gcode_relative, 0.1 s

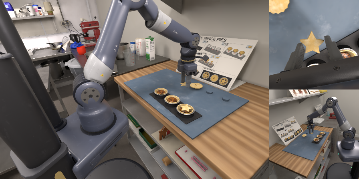R 482 -254 90, 0 -1 -100, -72 -69 0, 44. Base. Camera -183 -424 437, 68 54 -49, 58 -81 -9

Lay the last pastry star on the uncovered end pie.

G91 G1 X-12.7 Y19.2 Z-0.7 A0.1 B0.4 C-0.5 S40.5
